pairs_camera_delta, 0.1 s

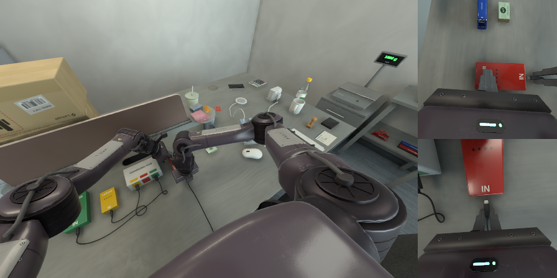R -113 199 696, -9 57 82, 84 -40 37, 11. L -190 92 757, 50 35 80, 50 64 -59, 0. Base. Camera 666, 0 -68 -74

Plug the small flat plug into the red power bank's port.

R: position x=-1 y=-3 z=+3 rotation rx=+0.0 ry=+0.1 rz=+0.2 grip=-11 | L: position x=+0 y=+7 z=+8 | base forward=+0 left=+0 turn_left=+0.0
